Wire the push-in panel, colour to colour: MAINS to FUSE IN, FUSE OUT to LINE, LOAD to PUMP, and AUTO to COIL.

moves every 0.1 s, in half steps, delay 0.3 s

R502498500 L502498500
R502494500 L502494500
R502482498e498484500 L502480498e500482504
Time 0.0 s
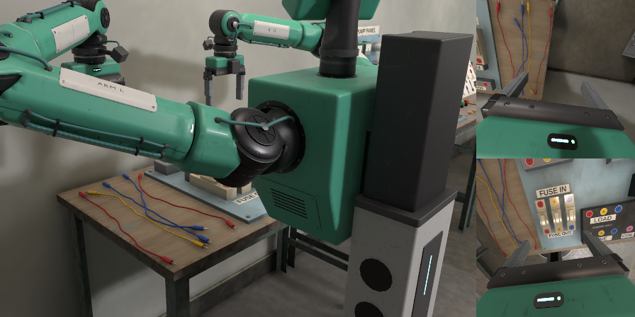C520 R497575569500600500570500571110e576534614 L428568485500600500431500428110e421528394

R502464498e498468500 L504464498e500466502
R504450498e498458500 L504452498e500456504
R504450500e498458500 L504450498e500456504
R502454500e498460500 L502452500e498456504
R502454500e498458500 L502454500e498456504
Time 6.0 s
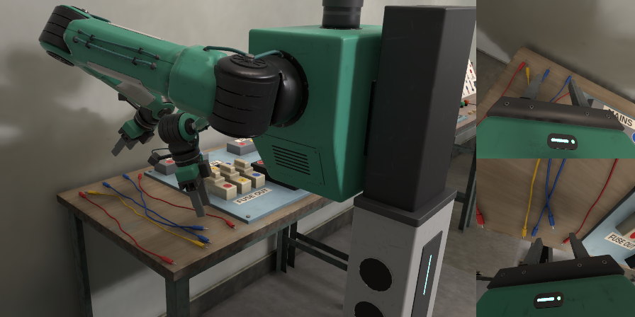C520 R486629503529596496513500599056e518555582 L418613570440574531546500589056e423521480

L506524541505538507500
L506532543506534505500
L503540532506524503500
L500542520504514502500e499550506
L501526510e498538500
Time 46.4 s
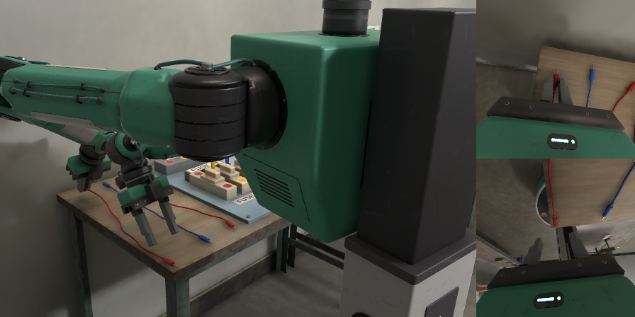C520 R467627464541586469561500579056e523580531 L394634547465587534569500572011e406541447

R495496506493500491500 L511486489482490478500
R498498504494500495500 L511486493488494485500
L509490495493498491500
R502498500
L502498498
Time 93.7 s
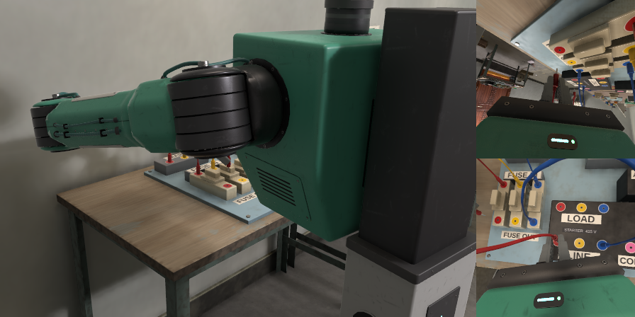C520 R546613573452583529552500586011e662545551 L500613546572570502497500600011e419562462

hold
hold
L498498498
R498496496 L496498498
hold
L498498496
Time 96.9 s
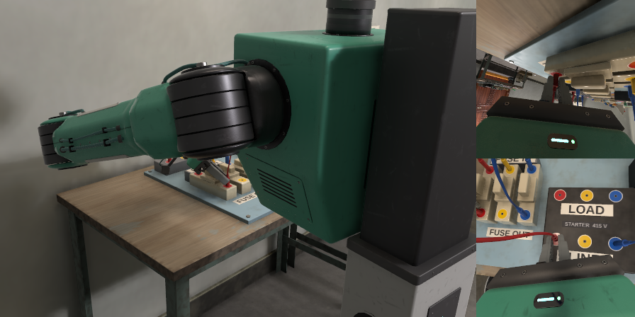C520 R546627572450581531552499586012e660549552 L498627546573569503497499600011e421571462

R500498498 L500504498
R500496496 L500502496
hold
hold
hold
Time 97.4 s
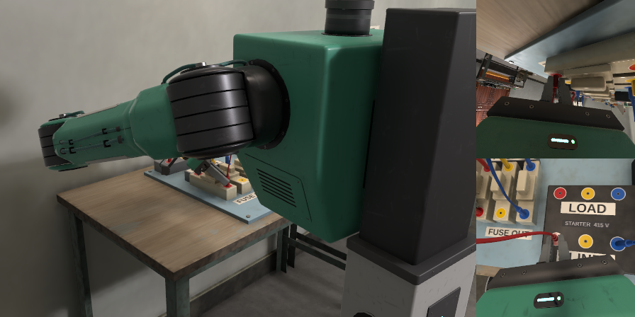C520 R546628572451582529552500586011e659549553 L498627546573569502497500600011e421572462

R498496496500500500516 L498502498500500502516
hold
hold
hold
R502498502 L495498508
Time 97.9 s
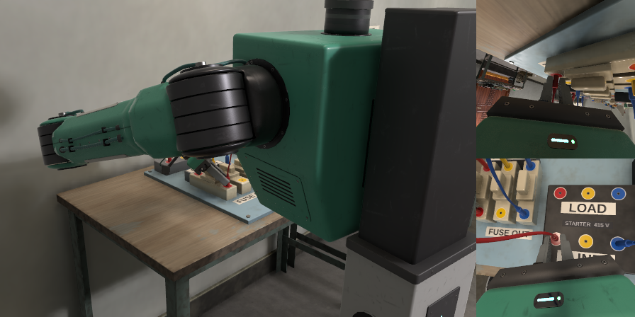C520 R546627572451582529552500586027e659549553 L498627545572569501497501600020e421571461

R513480493 L481484508
R524458486500500498500 L465464508
R524432486498502496500 L457434508503502506500e482452500
R517416488495504491500 L461414504503504514500e481432506
R509414491490508485500 L480420496500508522500e490424515
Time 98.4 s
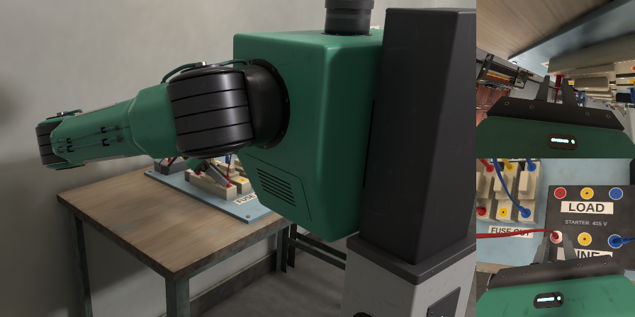C520 R548625571451582529552500585027e661548552 L497627544572570501497501600024e420571461

R505418494484512478500 L490428497501510528500e503420528
R498418498482514476500 L494432499501510532500
R494420497483516474500 L492434501501510532500
R491420493481516474500 L487432505503512532500
R487418489480514476500e437470546 L483432508503512532500e525424529
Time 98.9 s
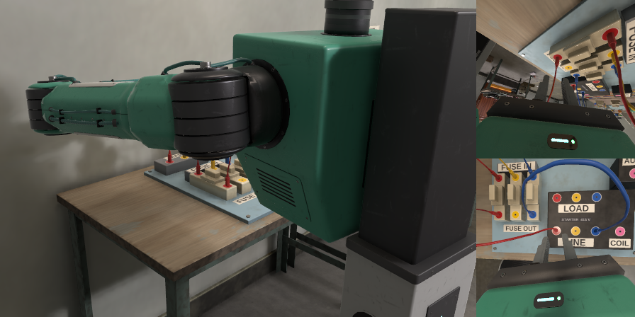C520 R551603570465590525558501582027e664543550 L490607546558582498503500600027e417553463

R482418482480514478500 L476436514503512532500e529424529
R477422473480516478500 L468440521505510531500e530432525
R468436458478516478500 L457452530505510531500
R463450448478514480500 L448466533505510531500
R467474450482512482500 L451482529505508525500
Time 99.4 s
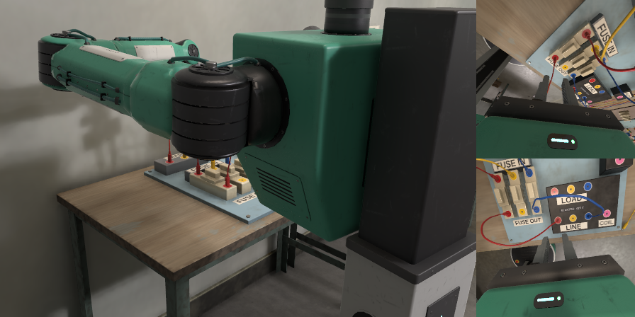C520 R548582567488599511569501573027e649536561 L486589549531595496513500599027e422533470

R474494459487510489500 L464494520504506519500
R487502472 L479500508503504510500
R497500488498502498500 L494498501
hold
hold
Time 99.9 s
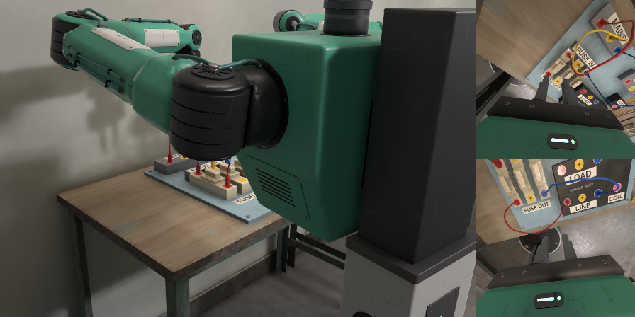C520 R540574556504600495577500564027e630530569 L474583556509600498520501598027e428523474

hold
B500497500
B501491501
B502484501
B503477501
B503470501
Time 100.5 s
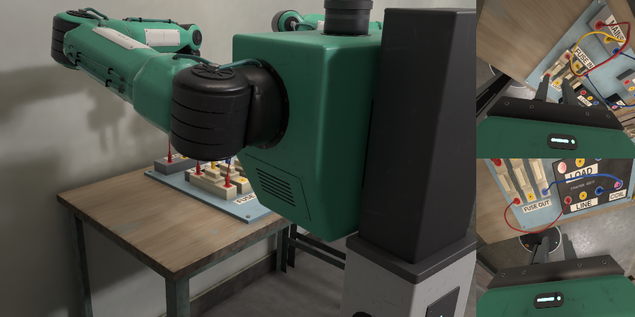C520 R540574556504600495577500564027e629530570 L474583557509600498521500598027e428523474

R502500500 B504464502
B505459502
B505454503
B505449503
B506444503
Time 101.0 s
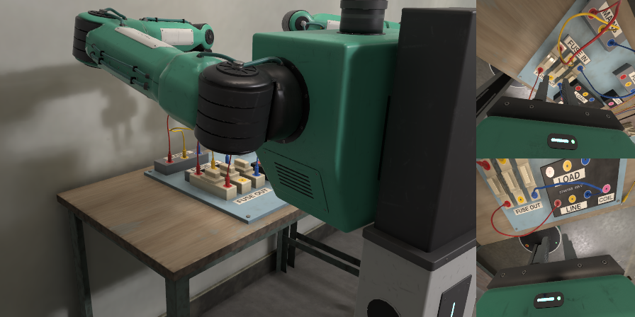C520 R550574565504600495577500564027e639530580 L483583565509600498520500598027e438523483

B507439503
B508436503
B508433503
B508430504
B508428504
